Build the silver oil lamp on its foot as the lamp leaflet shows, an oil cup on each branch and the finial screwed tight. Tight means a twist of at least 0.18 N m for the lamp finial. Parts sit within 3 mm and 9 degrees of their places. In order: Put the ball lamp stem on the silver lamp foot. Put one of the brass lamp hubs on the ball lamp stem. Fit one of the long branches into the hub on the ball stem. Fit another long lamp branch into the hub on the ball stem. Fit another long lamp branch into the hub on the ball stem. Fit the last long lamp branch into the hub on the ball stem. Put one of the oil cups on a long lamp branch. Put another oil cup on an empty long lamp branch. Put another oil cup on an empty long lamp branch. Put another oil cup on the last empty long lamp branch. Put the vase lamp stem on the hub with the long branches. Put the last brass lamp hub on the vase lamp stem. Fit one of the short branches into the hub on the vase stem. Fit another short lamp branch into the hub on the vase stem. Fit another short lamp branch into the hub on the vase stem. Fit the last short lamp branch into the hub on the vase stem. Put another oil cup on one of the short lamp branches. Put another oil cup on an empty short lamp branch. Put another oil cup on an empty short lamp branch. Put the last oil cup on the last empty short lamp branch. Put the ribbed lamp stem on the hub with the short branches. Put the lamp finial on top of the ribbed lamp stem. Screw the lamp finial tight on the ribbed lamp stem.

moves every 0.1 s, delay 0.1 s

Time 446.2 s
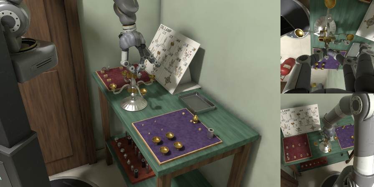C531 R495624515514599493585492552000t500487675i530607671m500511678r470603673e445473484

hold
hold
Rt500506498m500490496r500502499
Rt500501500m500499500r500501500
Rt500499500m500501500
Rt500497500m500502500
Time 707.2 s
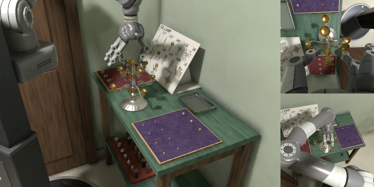C531 R492616521501600499406500466049t500463676i530620661m500535678r470621660e402518555

Ri500504496r500502498
Ri500503497
Rr500501499
R500497500t500492500m500507500
R500492500t500484500i500503497m500516500
R500485499t500477500m500523500
R500479499499500500500t500473500i500503497m500526500
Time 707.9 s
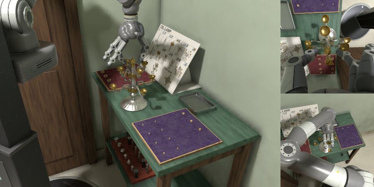C531 R492614521501600499406501466063t500456676i530619662m500542678r470624657e402517554

R500475499t500473500i500506494m500527500
R499474498t500471500m500526500
R497475496t500477501m500521500
R495476494t500485500m500514499
R494477492t500494500
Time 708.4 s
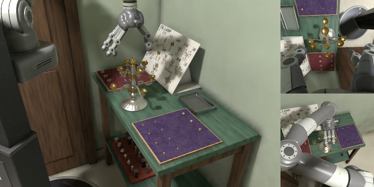C531 R492601520501600499406501466145t500416677i530619662m500584679r470624657e399509551

R493478490t500495499
R491480490t500497499
R488481490
R488481489
R489481486
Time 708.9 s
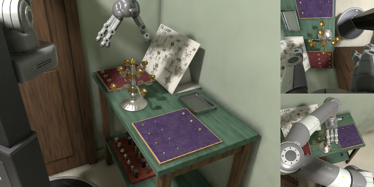C531 R487589515501600499406501466152t500408676i530619662m500590678r470624657e393501547

R491482486
R493484488
R493487491
R494491495
R497495497
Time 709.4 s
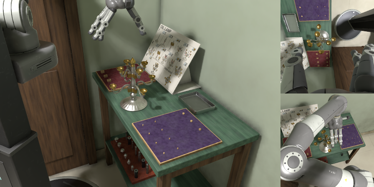C531 R482580508501600499406501466152t500408676i530619662m500590678r470624657e388494542

hold
hold
R500500500
hold
hold
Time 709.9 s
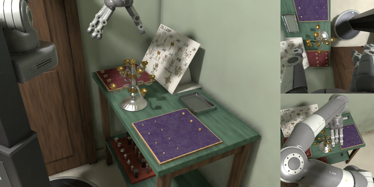C531 R481578507501600499406500466152t500408676i530619662m500590678r470624657e388493542

hold
hold
hold
hold
hold
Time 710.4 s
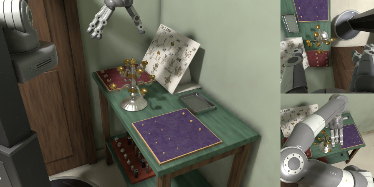C531 R481578507501600499406500466152t500408676i530619662m500590678r470624657e388494542

hold
hold
hold
hold
hold
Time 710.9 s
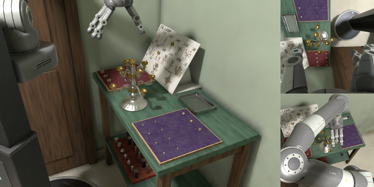C531 R481578507501600499406500466152t500408676i530619662m500590678r470624657e388494542

done
